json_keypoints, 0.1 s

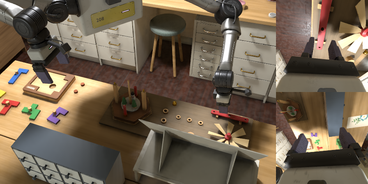R 389 -343 525, 18 12 -98, 66 -75 3, 94. L 531 323 88, 13 11 -99, 62 -79 0, 44. Base. Camera 1169 -419 1149, -63 30 -72, 47 88 -5
{"right": {"points": [367.9, -357.1, 642.3, 351.5, -300.4, 523.2, 427.3, -385.5, 526.9]}, "left": {"points": [515.3, 310.3, 206.8, 550.8, 297.9, 88.4, 511.1, 348.3, 88.6]}, "base": [0.0, 0.0, 0.000]}

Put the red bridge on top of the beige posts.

{"right": {"points": [367.8, -357.2, 642.4, 351.5, -300.5, 523.3, 427.2, -385.6, 527.0]}, "left": {"points": [520.3, 314.4, 195.3, 556.7, 302.7, 77.1, 515.7, 352.0, 77.0]}}
